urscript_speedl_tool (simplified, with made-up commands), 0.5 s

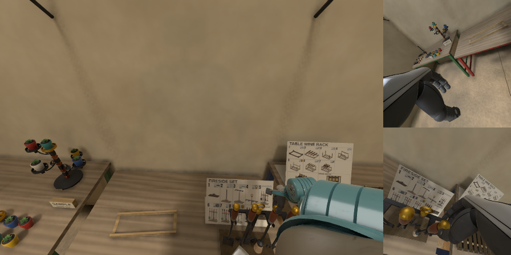R 352 627 369, -9 98 -18, 41 20 89, 19, tips 14 29 124, 21 63 125, 4 64 125. L -373 722 -299, 0 100 0, 65 0 -76, 49, tips 15 -15 124, 21 -79 126, 4 -79 125. Base. Head -41 33. Camera 1705, 0 54 84, 100 0 0

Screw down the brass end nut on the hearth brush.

right: speedl(in_tool([-0.005, 0.004, -0.003, -0.01, 0.41, 2.08]), a=5)
right: rq_move(243)
right: set_thumb([0.000, 0.000, 0.000])
right: set_index([0.000, 0.000, 0.000])
right: set_middle([0.000, 0.000, 0.000])
left: speedl(in_tool([0.000, 0.000, 0.000, 0.00, 0.00, 0.00]), a=5)
left: rq_move(124)
left: set_thumb([0.000, 0.000, 0.000])
left: set_index([0.000, 0.000, 0.000])
left: set_middle([0.000, 0.000, 0.000])
set_base([0.000, 0.000, 0.000])
set_head([0.00, 0.00])
